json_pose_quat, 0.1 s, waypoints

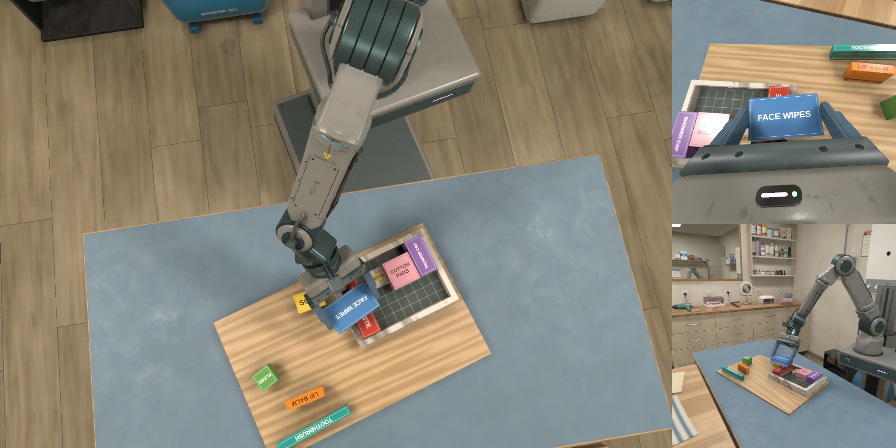R 534 -234 104, 68 15 -71, 23 -97 0, 98. Base. Camera 564 -270 1105, -19 7 -98, 36 93 -1
{"arm": {"position": [0.534, -0.234, 0.104], "rotation": [0.041, -0.920, -0.106, -0.375], "gripper": 0.098}, "base": [0.000, 0.000, 0.000]}

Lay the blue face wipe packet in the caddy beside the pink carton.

{"arm": {"position": [0.548, -0.151, 0.106], "rotation": [0.039, -0.921, -0.092, -0.378], "gripper": 0.095}}
